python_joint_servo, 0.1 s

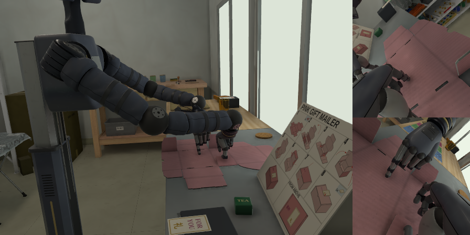R joints 51 9 -51 48 82 -69 -74, 591 -12 14, 0 9 -100, -3 100 9, 29, tips 16 16 107, 16 77 107, 6 43 74, -10 40 66, -22 39 60. L joints 50 35 -69 81 91 -60 -62, 506 99 14, 1 -1 -100, 5 100 -1, 65, tips 15 8 124, 15 -99 126, 6 -45 63, -10 -42 57, -22 -41 51. Torso joints 740. Base. Camera 380 -1100 442, 3 97 -22, 100 -4 -6
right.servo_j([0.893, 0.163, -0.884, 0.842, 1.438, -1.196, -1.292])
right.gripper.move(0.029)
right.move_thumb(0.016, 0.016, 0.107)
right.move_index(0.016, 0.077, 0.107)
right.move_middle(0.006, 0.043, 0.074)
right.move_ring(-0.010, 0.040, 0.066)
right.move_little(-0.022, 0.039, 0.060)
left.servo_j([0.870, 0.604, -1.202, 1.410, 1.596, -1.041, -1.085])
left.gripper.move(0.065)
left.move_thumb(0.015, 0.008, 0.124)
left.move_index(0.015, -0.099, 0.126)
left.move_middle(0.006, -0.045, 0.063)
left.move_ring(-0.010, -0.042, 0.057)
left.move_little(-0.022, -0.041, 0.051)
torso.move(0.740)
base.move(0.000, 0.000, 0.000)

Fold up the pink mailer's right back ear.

right.servo_j([0.874, 0.189, -0.885, 0.904, 1.431, -1.196, -1.260])
right.move_thumb(0.016, 0.016, 0.106)
right.move_index(0.016, 0.078, 0.107)
right.move_middle(0.006, 0.043, 0.073)
right.move_little(-0.022, 0.039, 0.059)
left.servo_j([0.860, 0.592, -1.210, 1.380, 1.593, -1.037, -1.104])
left.gripper.move(0.050)
left.move_thumb(0.015, -0.002, 0.127)
left.move_index(0.015, -0.091, 0.128)
left.move_middle(0.006, -0.044, 0.064)
left.move_ring(-0.010, -0.042, 0.056)
left.move_little(-0.021, -0.041, 0.051)
base.move(0.000, 0.000, 0.001)
